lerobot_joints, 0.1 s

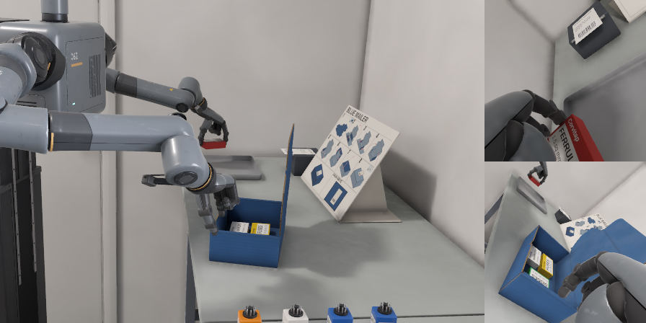R joints 21 76 -29 110 117 -48 -67, 529 -234 148, 21 22 -95, 17 95 26, 32, tips 16 13 123, 26 79 125, 6 44 75, -13 40 67. L joints -47 56 25 111 32 -51 41, 311 660 92, -8 12 -99, -78 -62 -1, 50, tips 16 -1 124, 28 -91 125, 6 -44 64, -13 -42 57. Torso joints 748. Base. Camera 757 -1373 600, -16 95 -27, 98 18 5
{"right_j1.pos": 20.8, "right_j2.pos": 75.9, "right_j3.pos": -28.6, "right_j4.pos": 109.5, "right_j5.pos": 117.1, "right_j6.pos": -48.4, "right_j7.pos": -67.5, "right_grip.pos": 33, "right_thumb_x.pos": 16.1, "right_thumb_y.pos": 13.5, "right_thumb_z.pos": 123.0, "right_index_x.pos": 26.5, "right_index_y.pos": 79.2, "right_index_z.pos": 124.7, "right_middle_x.pos": 5.6, "right_middle_y.pos": 43.9, "right_middle_z.pos": 74.6, "right_ring_x.pos": -13.1, "right_ring_y.pos": 40.3, "right_ring_z.pos": 66.7, "left_j1.pos": -46.7, "left_j2.pos": 55.8, "left_j3.pos": 24.9, "left_j4.pos": 111.2, "left_j5.pos": 32.0, "left_j6.pos": -50.9, "left_j7.pos": 41.3, "left_grip.pos": 52, "left_thumb_x.pos": 16.2, "left_thumb_y.pos": -0.8, "left_thumb_z.pos": 123.9, "left_index_x.pos": 27.6, "left_index_y.pos": -91.2, "left_index_z.pos": 125.4, "left_middle_x.pos": 5.6, "left_middle_y.pos": -43.7, "left_middle_z.pos": 64.4, "left_ring_x.pos": -13.4, "left_ring_y.pos": -41.7, "left_ring_z.pos": 57.2, "t1.pos": 747.8, "forward.pos": 0.0, "left.pos": 0.0, "turn_left.pos": 0.0}

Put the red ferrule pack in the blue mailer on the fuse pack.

{"right_j1.pos": 20.9, "right_j2.pos": 75.8, "right_j3.pos": -28.6, "right_j4.pos": 109.4, "right_j5.pos": 117.0, "right_j6.pos": -48.5, "right_j7.pos": -67.4, "right_grip.pos": 33, "right_thumb_x.pos": 16.2, "right_thumb_y.pos": 13.2, "right_thumb_z.pos": 123.0, "right_index_x.pos": 26.2, "right_index_y.pos": 79.5, "right_index_z.pos": 124.7, "right_middle_x.pos": 5.6, "right_middle_y.pos": 43.9, "right_middle_z.pos": 74.5, "right_ring_x.pos": -13.1, "right_ring_y.pos": 40.2, "right_ring_z.pos": 66.8, "left_j1.pos": -49.5, "left_j2.pos": 59.3, "left_j3.pos": 27.6, "left_j4.pos": 117.4, "left_j5.pos": 38.8, "left_j6.pos": -50.0, "left_j7.pos": 34.1, "left_grip.pos": 37, "left_thumb_x.pos": 17.9, "left_thumb_y.pos": -11.9, "left_thumb_z.pos": 124.8, "left_index_x.pos": 26.8, "left_index_y.pos": -79.9, "left_index_z.pos": 126.0, "left_middle_x.pos": 5.6, "left_middle_y.pos": -44.8, "left_middle_z.pos": 63.6, "left_ring_x.pos": -13.4, "left_ring_y.pos": -42.7, "left_ring_z.pos": 56.2, "t1.pos": 747.8, "forward.pos": 0.0, "left.pos": 0.0, "turn_left.pos": 0.0}
